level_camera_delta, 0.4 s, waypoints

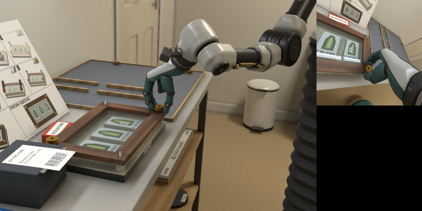R 14 365 964, 1 100 0, -76 1 65, 29, tips 15 24 124, 24 68 126, 5 68 125, -10 42 57, -22 41 51. Base. Camera 434, 1 35 94, 100 -3 0

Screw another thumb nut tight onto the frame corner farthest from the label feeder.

R500498502499393500503t500499500i500502500m500502500r500498506l501499506 B500500500
